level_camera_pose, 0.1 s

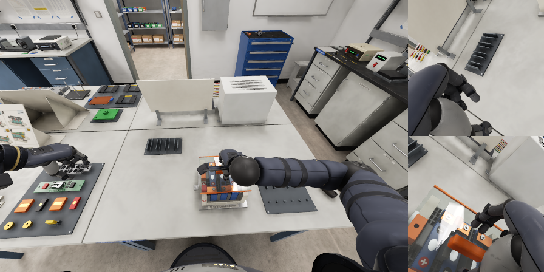R 79 508 287, -2 100 4, -1 -4 100, 60, tips 15 10 124, 24 84 126, 7 84 126, -10 41 66, -21 39 59. L -418 431 238, 0 100 0, -53 0 -85, 19, tips 15 -23 125, 16 -70 125, 6 -43 74, -10 -40 66, -21 -39 59. Base. Camera 674, 0 74 67, 100 0 0
R520627322498600504499496600060t500500500i500500500m500500500r500500500l500500500 L396608310500600500447500415019t500500500i500500500m500500500r500500500l500500500 B500500500

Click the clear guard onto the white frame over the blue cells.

R521622324498600504498496600060l500500499 Lm500499500
